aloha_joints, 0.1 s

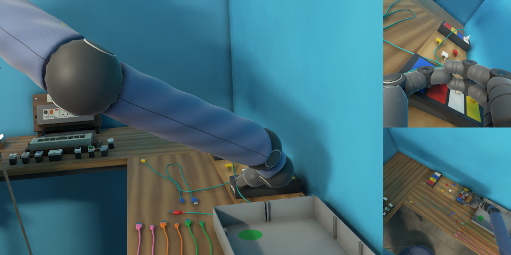R joints 51 51 -81 76 -21 46 98, 819 -223 81, 17 94 -29, 86 0 51, 0, tips 0 -7 156, 15 4 158, -15 10 160. Torso joints 861. Base. Camera 340 -1481 537, 23 94 -24, 97 -25 -6
[0.892, 0.893, -1.417, 1.327, -0.363, 0.798, 1.719, 0.00, 0.000, -0.007, 0.156, 0.015, 0.004, 0.158, -0.015, 0.010, 0.160, 0.861, 0.000, 0.000, 0.000]

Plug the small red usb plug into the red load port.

[0.892, 0.893, -1.416, 1.327, -0.365, 0.798, 1.722, 0.11, 0.000, -0.022, 0.159, 0.015, 0.021, 0.160, -0.015, 0.019, 0.160, 0.861, 0.000, 0.000, 0.000]
